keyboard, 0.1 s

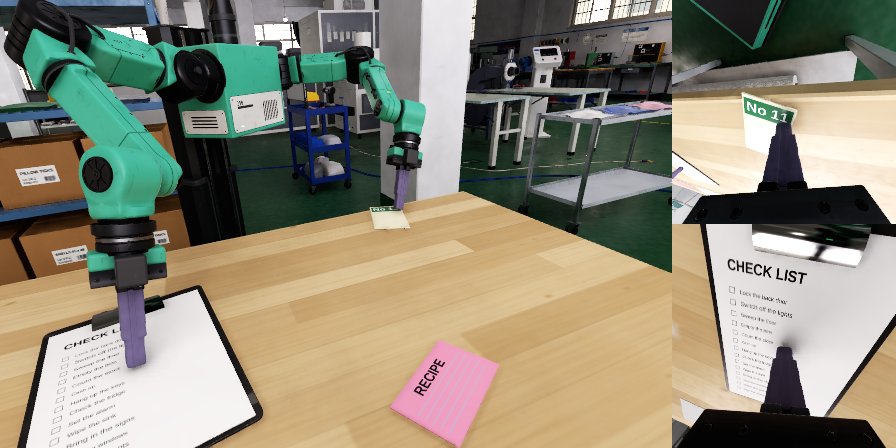R -276 318 354, -4 95 -29, 80 21 57, 0. L 140 318 849, -18 90 -40, 92 30 26, 0. Camera 336, -2 39 92, 100 6 0

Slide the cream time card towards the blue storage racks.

L> d2 r1 w2
